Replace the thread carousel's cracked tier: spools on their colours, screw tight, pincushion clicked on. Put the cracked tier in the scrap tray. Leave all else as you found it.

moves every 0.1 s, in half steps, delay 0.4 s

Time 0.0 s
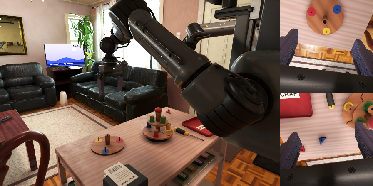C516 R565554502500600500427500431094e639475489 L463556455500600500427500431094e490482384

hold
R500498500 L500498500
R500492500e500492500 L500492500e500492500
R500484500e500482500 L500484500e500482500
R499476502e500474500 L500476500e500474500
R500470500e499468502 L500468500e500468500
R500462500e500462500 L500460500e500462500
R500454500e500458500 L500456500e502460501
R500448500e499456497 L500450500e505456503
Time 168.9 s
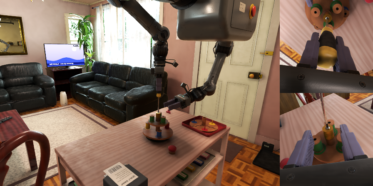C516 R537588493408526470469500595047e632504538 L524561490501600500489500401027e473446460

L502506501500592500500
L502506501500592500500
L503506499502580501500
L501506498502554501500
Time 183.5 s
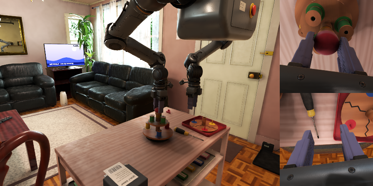C516 R578592502501600500564500577047e632491545 L525593489499600500542500409042e471492450

hold
hold
L500494500
L500482500
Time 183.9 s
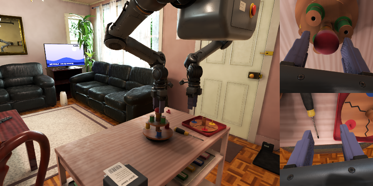C516 R578592502501600500564500577047e632491545 L525592489499600500542500409059e471492450

L500460500
L500436500e485452513
L500422500e485426522
L500418500e490408526
L500430500e496414522
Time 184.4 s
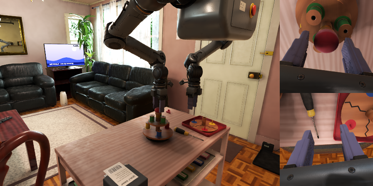C516 R578592502501600500564500577047e632492545 L525591489499600500543500410059e471491451

L500454500e499442513
L501476498
L500490500
hold
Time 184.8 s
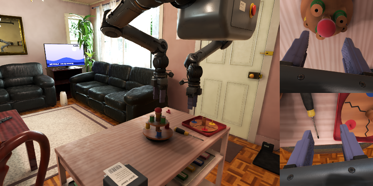C516 R577592502501600500564500577047e632492545 L525574489499600500543501410059e468476455

L500500500
hold
hold
hold
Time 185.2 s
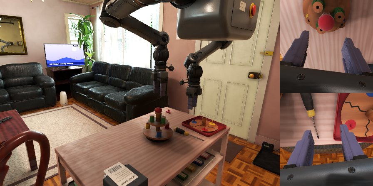C516 R578592502501600500564500577047e632491545 L525568489499600500543500409059e467468456

hold
hold
hold
hold
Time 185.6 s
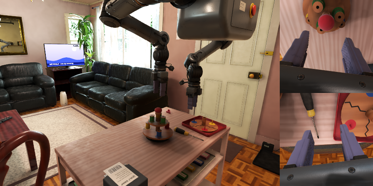C516 R578592502501600500564500577047e632491545 L525567489499600500543500410059e467468456

hold
hold
hold
hold
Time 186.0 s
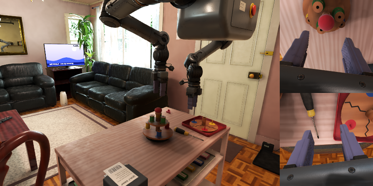C516 R578592502501600500564500577047e632491545 L525568489499600500543500409059e467468456

done
